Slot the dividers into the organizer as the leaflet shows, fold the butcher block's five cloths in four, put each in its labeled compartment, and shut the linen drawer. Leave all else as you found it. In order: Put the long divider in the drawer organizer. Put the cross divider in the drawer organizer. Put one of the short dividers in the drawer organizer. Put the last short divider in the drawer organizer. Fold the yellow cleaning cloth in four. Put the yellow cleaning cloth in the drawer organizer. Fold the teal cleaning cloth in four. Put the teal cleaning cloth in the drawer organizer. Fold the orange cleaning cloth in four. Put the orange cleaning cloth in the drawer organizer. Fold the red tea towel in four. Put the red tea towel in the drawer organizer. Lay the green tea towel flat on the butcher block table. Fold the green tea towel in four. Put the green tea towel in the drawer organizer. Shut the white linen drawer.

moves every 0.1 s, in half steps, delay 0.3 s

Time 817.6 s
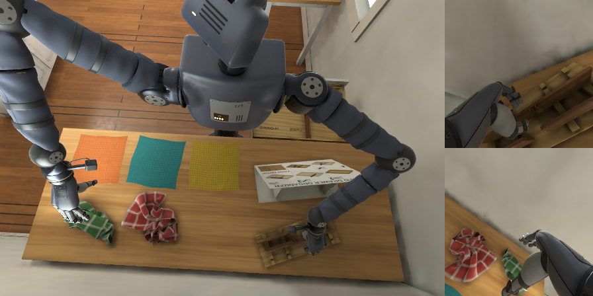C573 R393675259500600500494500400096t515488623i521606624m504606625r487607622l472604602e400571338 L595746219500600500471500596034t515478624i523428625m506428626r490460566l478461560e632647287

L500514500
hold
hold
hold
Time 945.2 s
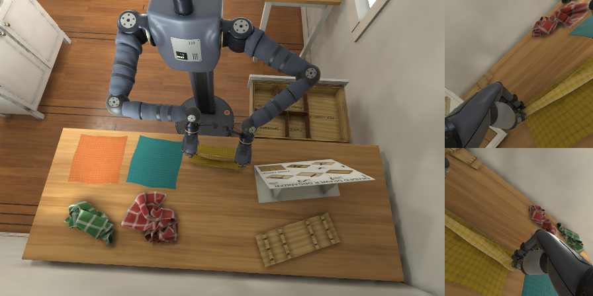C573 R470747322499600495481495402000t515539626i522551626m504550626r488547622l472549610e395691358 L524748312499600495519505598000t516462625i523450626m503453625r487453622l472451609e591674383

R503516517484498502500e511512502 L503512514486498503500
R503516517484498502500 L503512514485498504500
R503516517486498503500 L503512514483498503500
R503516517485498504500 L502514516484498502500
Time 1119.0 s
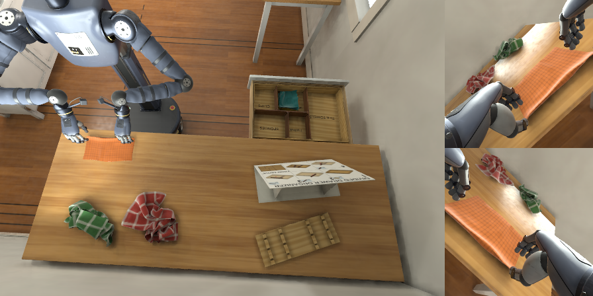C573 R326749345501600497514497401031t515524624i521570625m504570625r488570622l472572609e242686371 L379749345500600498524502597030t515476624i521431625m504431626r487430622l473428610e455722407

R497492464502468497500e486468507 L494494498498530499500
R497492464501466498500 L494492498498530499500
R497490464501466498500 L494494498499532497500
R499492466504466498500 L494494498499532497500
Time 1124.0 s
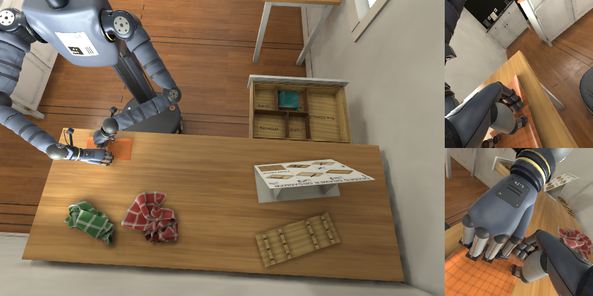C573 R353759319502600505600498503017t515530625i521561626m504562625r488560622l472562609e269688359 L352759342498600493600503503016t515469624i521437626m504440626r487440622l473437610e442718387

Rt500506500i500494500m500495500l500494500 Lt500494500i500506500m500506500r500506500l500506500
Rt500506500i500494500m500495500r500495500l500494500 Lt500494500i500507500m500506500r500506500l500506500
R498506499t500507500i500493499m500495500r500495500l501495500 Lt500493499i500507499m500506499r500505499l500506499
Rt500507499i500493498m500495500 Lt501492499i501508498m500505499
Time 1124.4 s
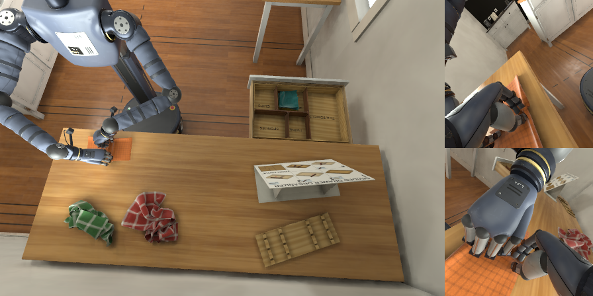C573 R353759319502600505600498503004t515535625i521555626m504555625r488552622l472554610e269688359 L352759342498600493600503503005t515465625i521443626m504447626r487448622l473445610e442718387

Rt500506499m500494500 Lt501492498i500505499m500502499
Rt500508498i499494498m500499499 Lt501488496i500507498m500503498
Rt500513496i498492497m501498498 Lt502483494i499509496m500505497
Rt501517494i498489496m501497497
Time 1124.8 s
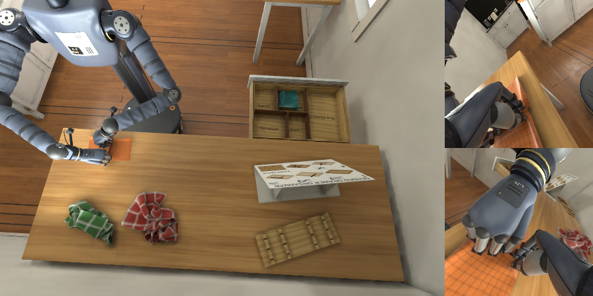C573 R353759319502600505600498503000t516537626i522552626m504551626r488547622l473549610e269688359 L352759342498600492600503503001t514464626i521447626m504450626r487453621l473451609e442718387

Li499509497
Rm500496498 Lt502483495
hold
hold
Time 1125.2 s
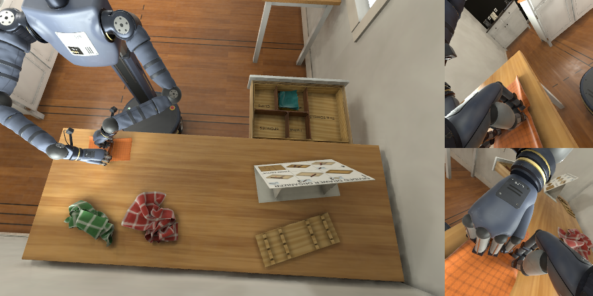C573 R353759319502600505600498503000t516538626i522553626m504551625r488547622l473549610e269688359 L352759342498600492600502503000t514463625i522447626m504449626r487453621l473451609e442718387

hold
R498496499t501519493i498488495m500496498 L503498499t503480493i499510496m501506497
R498486499t501520493e498484496 L503488499
R499476497 L501476498m501507497
R500466500m501495498 L500466500t502480493
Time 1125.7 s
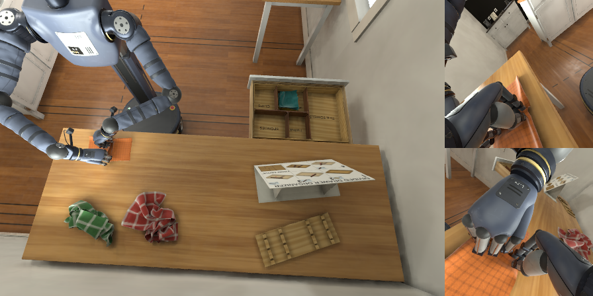C573 R353759319502600505600498503000t515538625i522552626m504551625r488547622l473549610e269688359 L352759342498600493600502503000t514463626i522448626m504449626r487453621l473451609e442718387

R501458503 L501460503
R502454501 L503456502
R506452502 L504450501
R509450501 L508448503
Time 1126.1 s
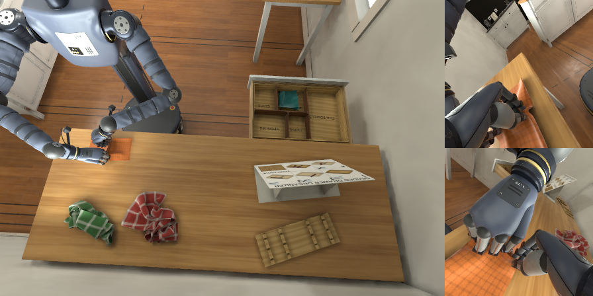C573 R353754319502600505600498503000t515539625i521553626m504551626r488547622l473549610e268685358 L352754342498600493600502503000t514463625i522448626m504449626r487453621l473451609e442716386

R512448503e502464494 L514448504
R517448504 L518450505e518470491
R523450506 L523452506e521470495
R527452506 L525452505
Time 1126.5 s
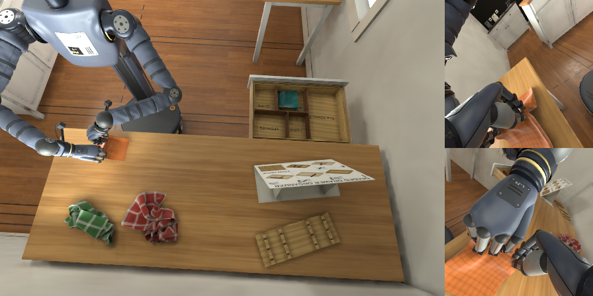C573 R354743319502600505600498503000t515539625i521553626m504551626r488547622l473549610e266680358 L353743342498600493600502503000t514463625i522448626m504449626r487453621l473451609e444712384

R527454506 L527454506
R525458505 L526458508
R523464506 L523464506500502500500
R520468506 L521468505
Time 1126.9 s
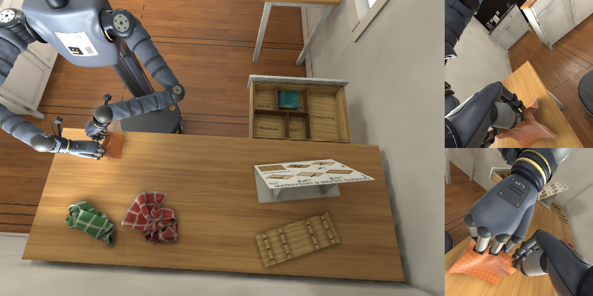C573 R359733321502600505600498503000t515539625i521553626m504551626r488547622l473549610e268673356 L358733343498600493600502503000t514463625i522448626m504449626r487453621l473451609e448707383

R517472504500502500500 L517474504
R512478503 L512478503
R508488503 L508488503
hold
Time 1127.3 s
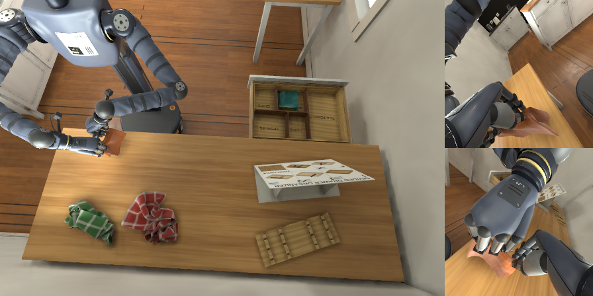C573 R364725322502600505600498503000t515539625i521553626m504551626r488547622l473549610e271669356 L363725344498600493600502502000t514463625i522448626m504449626r487453621l473451609e452703384

L500500500
hold
hold
hold
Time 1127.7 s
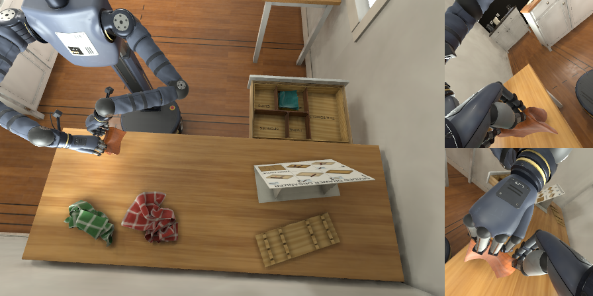C573 R365723322502600505600498502000t515539625i521553626m504551626r488547622l473549610e272667355 L365723345498600493600502502000t514463625i522448626m504449626r487453621l473451609e453701384

hold
hold
hold
hold
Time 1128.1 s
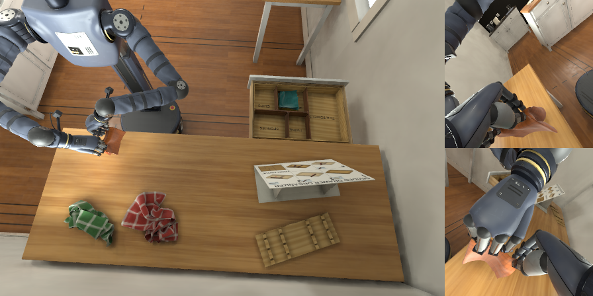C573 R365723322502600505600498502000t515539625i521553626m504551626r488547622l473549610e272667355 L365723345498600493600502502000t514463625i522448626m504449626r487453621l473451609e453701384

hold
hold
hold
hold
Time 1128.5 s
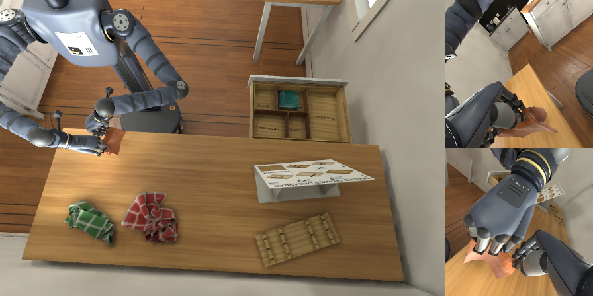C573 R365723322502600505600498502000t515539625i521553626m504551626r488547622l473549610e272667355 L365723345498600493600502502000t514463625i522448626m504449626r487453621l473451609e453701384

hold
hold
hold
hold
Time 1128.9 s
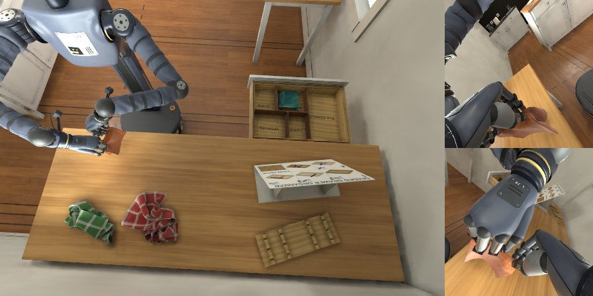C573 R365723322502600505600498502000t515539625i521553626m504551626r488547622l473549610e272667355 L365723345498600493600502502000t514463625i522448626m504449626r487453621l473451609e453701384

hold
hold
B500500502
B501500508
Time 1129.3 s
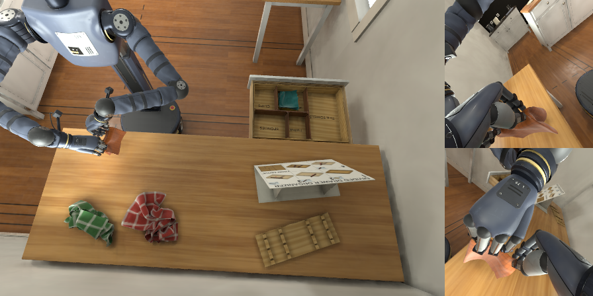C573 R365723322502600505600498502000t515539625i521553626m504551626r488547622l473549610e272667355 L365723345498600493600502502000t514463625i522448626m504449626r487453621l473451609e453701384

B503500516
B505500523
R503500499 L503500499 B506500530
R503500499 B507500537
B508500544
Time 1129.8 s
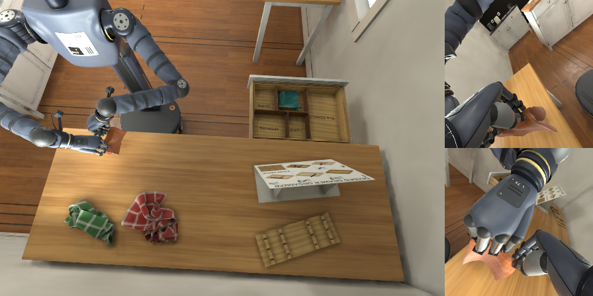C573 R368723322502600505600498504000t515539625i521553626m504551626r488547622l473549610e274667353 L367723345498600493600502504000t514463625i522448626m504449626r487453621l473451609e455701386

L502500501 B509500549
B511501555
R503500499 B512501561
B513501566
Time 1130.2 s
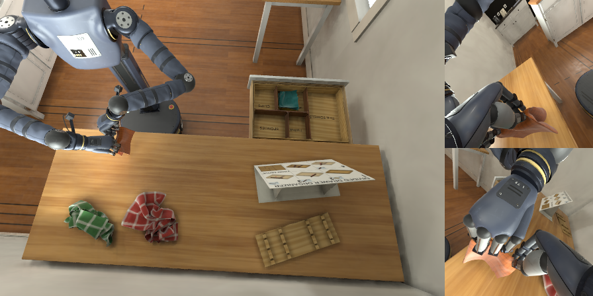C573 R385723322501600505599498516000t515539625i521553626m504551626r488547622l473549610e290667340 L381723345499600493599502517000t514463625i522448626m504449627r487453621l473451609e464701398

R502500501500498500500 L502500501 B513501570
B514501574
B515501577
B516501580
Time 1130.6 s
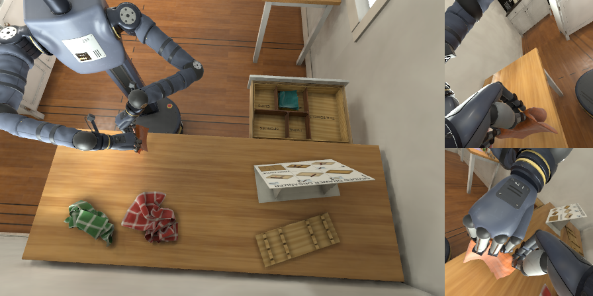C573 R409723327500600506594498535000t515539625i521553626m504551626r488547622l473549610e314667327 L401723348501600493594502535000t514463625i522448626m504449627r487453621l473451609e473701417

L502500501 B516501583
R502500501 B516501585
B516501586
B516502586
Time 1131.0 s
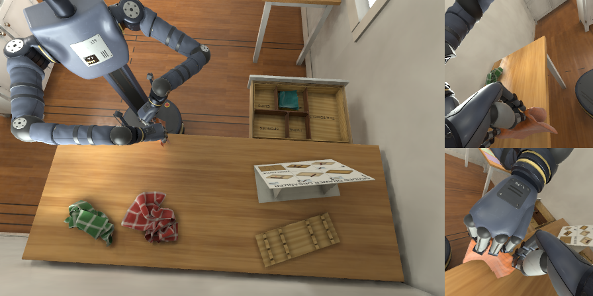C573 R434723337499600505585498553000t515539625i521553626m504551626r488547622l473549610e338667318 L422723356502600493585502553000t514463625i522448626m504449627r487453621l473451609e479701435

B516502585
B516502584
B516501582
B516501580
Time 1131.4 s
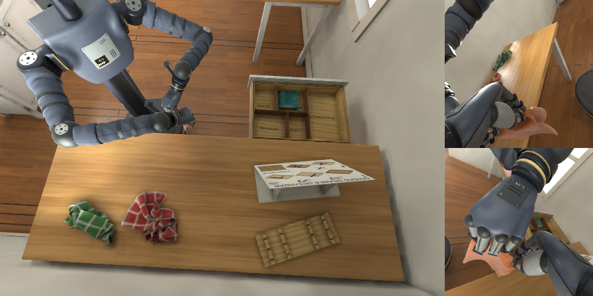C573 R466723360497600505566498575000t516539625i521553626m504551626r488547622l473549610e383667315 L449723375504600494566502575000t514463625i522448626m504449627r487453621l473451609e479701470

B515501577
B514501575
B514501571
B513501566
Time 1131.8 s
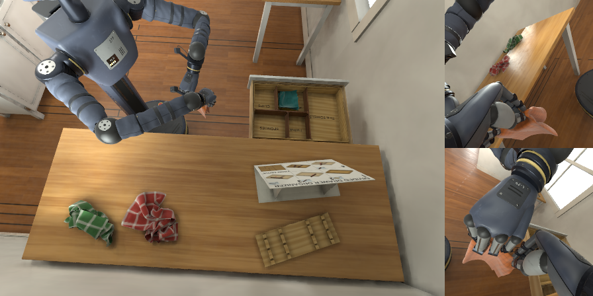C573 R486723385496600504546498589000t516539625i521553626m504551626r488547622l473549610e416667321 L466723395505600495546502589000t513463625i522448626m504449627r487453621l473451609e473701495

B512501560
R499500497 B510501555
B509501550
L498498499 B508501544
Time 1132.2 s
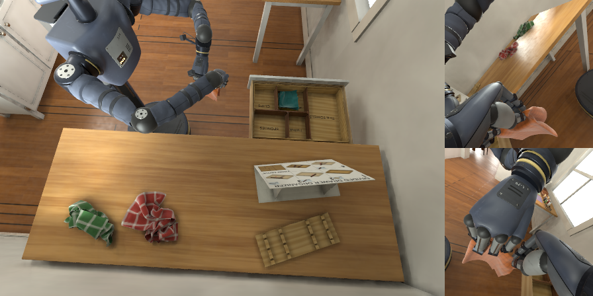C573 R497723407495600503529498596000t516540625i521553626m504551626r488547622l473549610e436667329 L476723414506600496529502596000t513463625i522448626m504449627r487453621l473451609e465701510

R498498499 B507501536
L499500497 B506501529
B505501523
B503501516
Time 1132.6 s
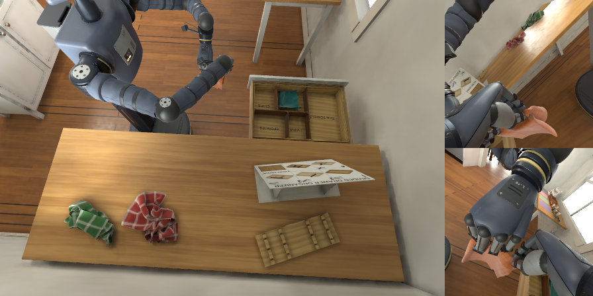C573 R503723427495600502514498599000t516540625i521553626m504550626r488547622l473549610e455667341 L481723430507600497515502599000t513463625i522448626m504449627r487453621l473451609e456701524

R499500497500502500500 L499500497 B501501508
B502501503
B508501501
L500500500 B516501500
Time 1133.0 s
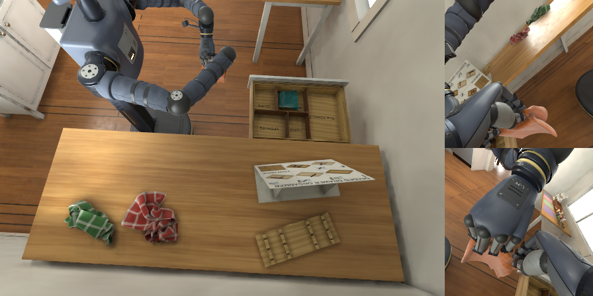C573 R505723436495600502507498600000t516540625i521553626m504550625r488547622l473549610e463667347 L482723437507600497507502600000t513463625i522448626m504449627r487453621l473451609e451701529

B525500497
B533500495
B541500496
B547500497
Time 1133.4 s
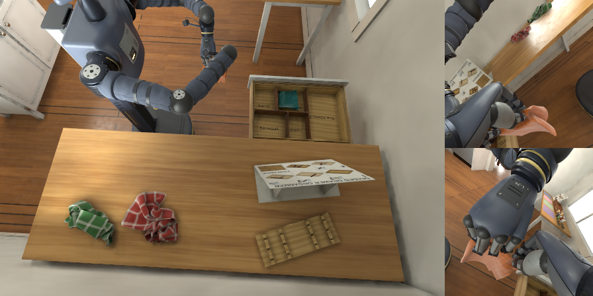C573 R507722437495600502506498600000t516540625i521553626m504550625r488547622l473549610e467667347 L485722438508600498506502600000t513463625i522448626m504449627r487453621l473451609e453701530

B553500496
B559500497
B564500497
B567499497
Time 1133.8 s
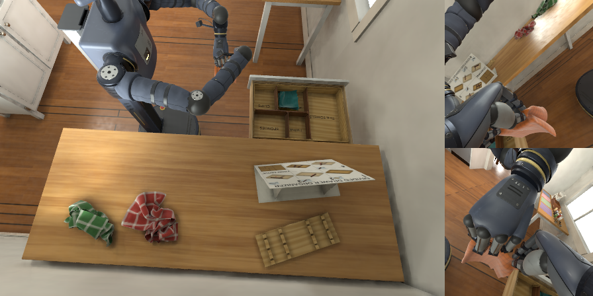C573 R524723436495600502506498600000t516540625i521553626m504550625r488547622l473549610e484667346 L502723437507600497506502600000t513463625i522448626m504449627r487453621l473451609e470701529

B569499497
B570499499
B570499500
B569499500
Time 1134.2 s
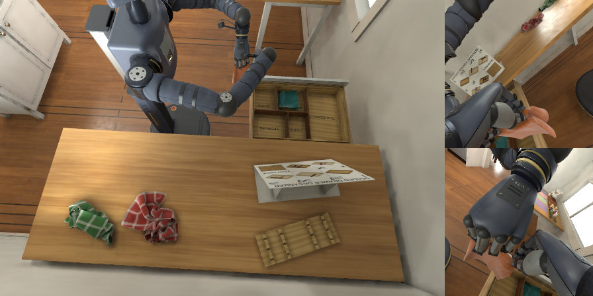C573 R551723434495600502507498600000t516540625i521553626m504550625r488547622l473549610e510667344 L529723435507600497507502600000t513463625i522448626m504449627r487453621l473451609e497701527

B567500501
B564500502
B559500501
B554500500
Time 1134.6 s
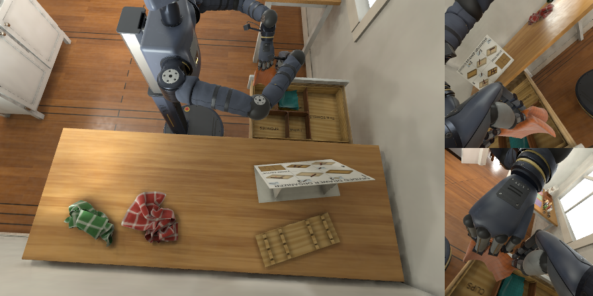C573 R581723431495600502507498600000t516540625i521553626m504550625r488547622l473549610e539667342 L559723433507600497507502600000t513463625i522448626m504449627r487453621l473451609e527701524

B548500500
B541500500
B533500500
B525500501
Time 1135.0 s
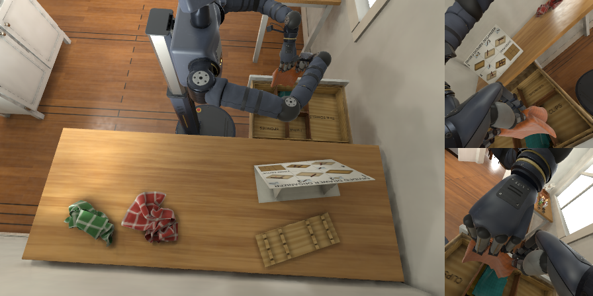C573 R607723430495600502507498600000t516540625i521553626m504550625r488547622l473549610e565667340 L585723431507600497507502600000t513463625i522448626m504449627r487453621l473451609e553701523

B517500501
B509500500
R496496499
hold
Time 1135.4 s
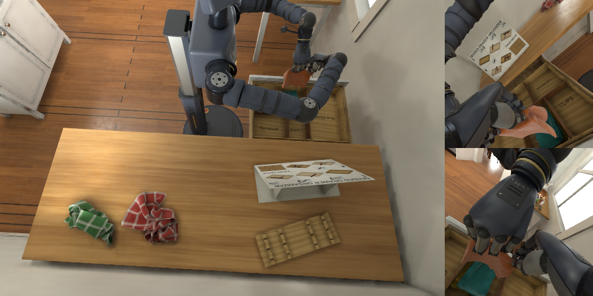C573 R622723429495600502507498600000t516540625i521553626m504550625r488547622l473549610e580667339 L600723430507600497507502600000t513463625i522448626m504449627r487453621l473451609e567701522

hold
hold
hold
hold
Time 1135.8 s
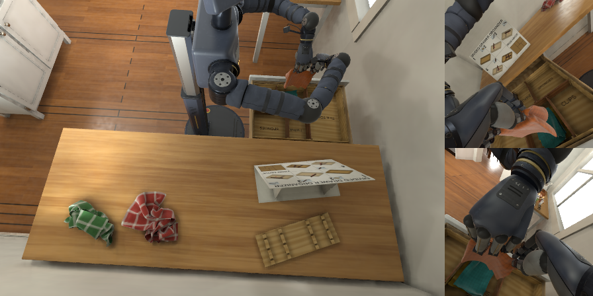C573 R624723428495600502507498600000t516540625i521553626m504550625r488547622l473549610e582667339 L601723430507600497507502600000t513463625i522448626m504449627r487453621l473451609e570701522

hold
hold
hold
hold
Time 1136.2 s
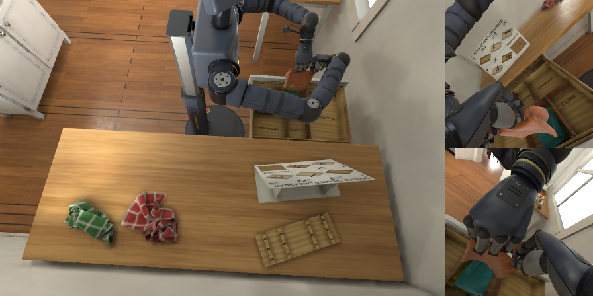C573 R624723429495600502507498600000t516540625i521553626m504550625r488547622l473549610e582667339 L601723430507600497507502600000t513463625i522448626m504449627r487453621l473451609e570701522

hold
hold
hold
hold
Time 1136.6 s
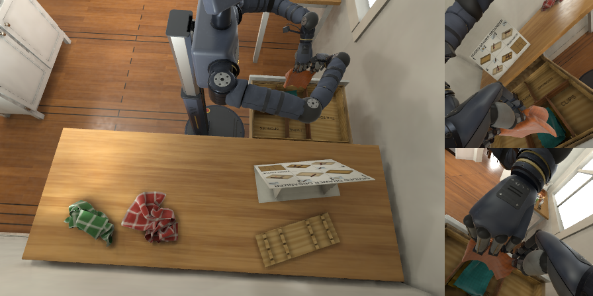C573 R624723429495600502507498600000t516540625i521553626m504550625r488547622l473549610e582667339 L601723430507600497507502600000t513463625i522448626m504449627r487453621l473451609e570701522

R501502510 L502502508
R504504519 L504504519
R504508529 L504508529
R505510535 L505508535
R505510542 L505510542
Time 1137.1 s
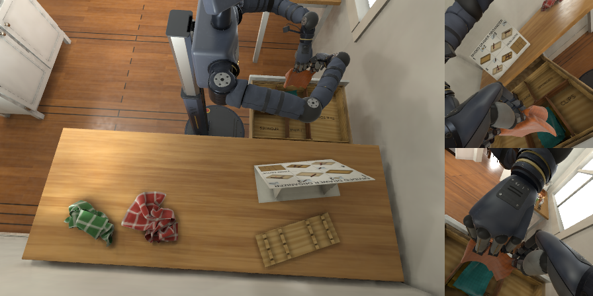C573 R624723430495600502507498600000t516540625i521553626m504550625r488547622l473549610e583667341 L602723432507600498507502600000t513463625i522448626m504449627r487453621l473451609e569701523

R508510546 L505512547
R507512551 L507514551500498500500
R508514553501498498500e508508556 L508514553
R509514554e506504559 L508514553
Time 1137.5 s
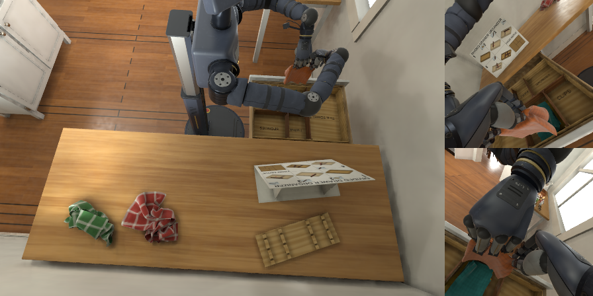C573 R625725438495600502507498600000t516540625i521553626m504550625r488547622l473549610e584669347 L603725439507600497507502600000t513463625i522448626m504449627r487453621l473451609e565701527

R509512554e503510560 L509514552
R508516549e499522552 L508516549
R505522542e498530549 L507522543
R505530532e497530541 L505530532
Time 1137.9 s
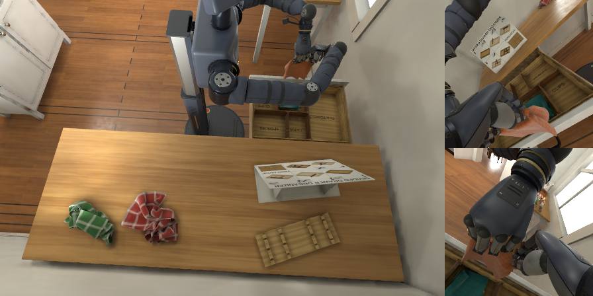C573 R627728449495600502506498600000t516540625i521553626m504550625r488547622l473549610e586671358 L605728450507600497506502600000t513463625i522448626m504449627r487453621l473451609e559700534

R504538522 L503538524
R502548511 L501548513
R501550503 L499552504
R500552493 L500552493
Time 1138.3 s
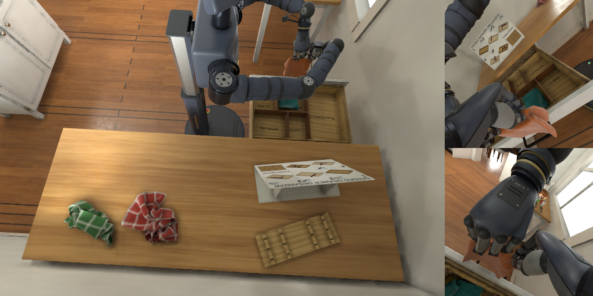C573 R628735458495600502506498600000t516540625i521553626m504550625r488547622l473549610e585678370 L606735459507600497506502600000t513463625i522448626m504449627r487453621l473451609e552699539

R500550486 L498548484
R500546476 L498546474
R498542467 L497544469
R497540464 L497540464
